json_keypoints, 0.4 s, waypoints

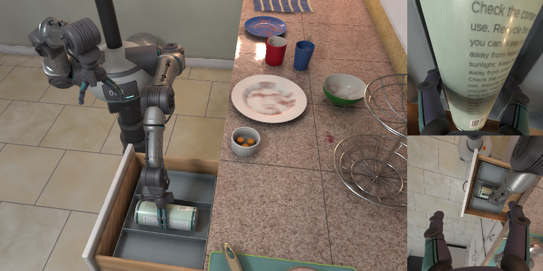R 325 -23 449, 0 0 -100, 0 100 0, 83, tips 0 -50 96, 8 49 97, -8 49 97. L 444 88 42, 18 10 -98, -93 33 -14, 82, tips 0 47 96, 8 -46 97, -8 -47 97. Camera 990 117 970, -68 12 -73, 19 98 -2
{"right": {"points": [325.3, -22.9, 568.7, 325.4, -74.5, 448.7, 325.3, 28.7, 448.7], "thumb": [0.0, -49.8, 96.1], "index": [7.6, 49.0, 96.9], "middle": [-7.6, 49.0, 96.9]}, "left": {"points": [422.8, 75.5, 159.9, 396.6, 104.6, 35.5, 491.9, 70.9, 49.4], "thumb": [0.0, 46.7, 96.1], "index": [7.6, -46.3, 96.7], "middle": [-7.6, -47.0, 97.0]}}

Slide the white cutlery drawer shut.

{"right": {"points": [325.0, -22.9, 568.9, 325.1, -74.5, 448.9, 325.0, 28.7, 448.9]}, "left": {"points": [415.1, 68.1, 243.4, 388.9, 98.1, 119.6, 482.8, 65.6, 132.4], "thumb": [0.0, 46.8, 96.4], "index": [7.6, -46.0, 96.7], "middle": [-7.6, -45.0, 97.0]}}
